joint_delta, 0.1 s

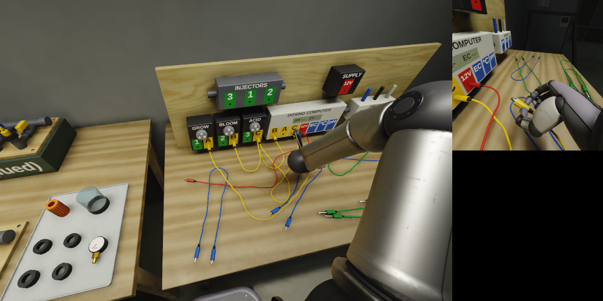R joints 138 31 -6 113 54 52 27, 493 -411 79, 66 -16 -73, -29 -96 -5, 2, tips 15 28 91, 15 47 92, 6 38 53, -8 37 47. Torso joints 710. Base. Head -12 48. Camera 128 -18 602, 66 -14 -74, -21 -98 0

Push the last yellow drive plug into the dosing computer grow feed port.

R511476492471510380359498t502514493i503487491m500501499r500500500 B500500500
